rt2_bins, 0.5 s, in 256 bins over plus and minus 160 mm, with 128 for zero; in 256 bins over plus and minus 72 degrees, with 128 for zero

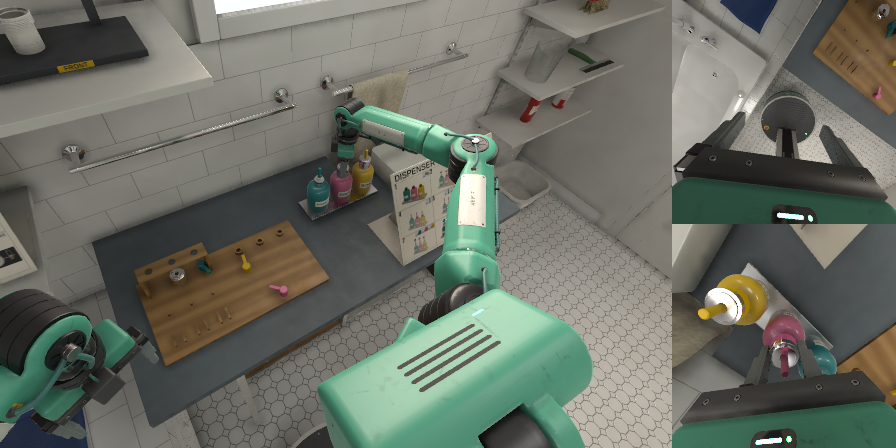R 553 -698 146, 0 0 -100, -50 87 0, 39. L 454 121 371, 0 0 -100, 0 -100 0, 110. Base. Camera 149 98 957, 29 -56 -78, -84 -54 8

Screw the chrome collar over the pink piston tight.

0 128 128 128 128 129 26 178 128 128 128 128 128 128 0 128 128 128
